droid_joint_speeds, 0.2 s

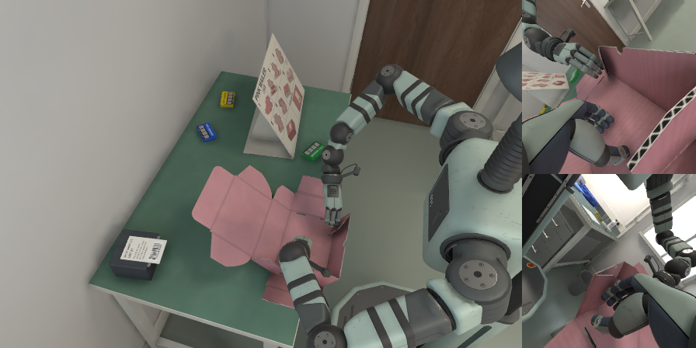R joints 87 53 62 114 27 -24 -132, 343 -100 821, -6 23 -97, -23 95 23, 25, tips 13 20 104, 18 57 105, 3 59 105, -11 59 102. L joints 70 38 91 103 52 1 -121, 407 51 796, 1 4 -100, 0 100 4, 41, tips 13 -13 104, 18 -67 105, 3 -66 105, -10 -66 102. Torso joints 723. Base. Camera 369 614 1830, 19 -62 -76, -96 -28 0

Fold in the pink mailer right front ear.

[-0.06, -0.10, 0.03, 0.07, 0.05, 0.19, 0.00, 0.67, 0.000, 0.000, 0.000, 0.000, 0.000, 0.000, 0.000, 0.000, 0.000, 0.000, 0.000, 0.000, -0.02, 0.00, -0.01, -0.02, -0.03, 0.01, -0.03, 0.42, 0.000, 0.000, 0.000, 0.000, 0.000, 0.000, 0.000, 0.000, 0.000, 0.000, 0.000, 0.000, 0.013, 0.000, 0.000, 0.00]
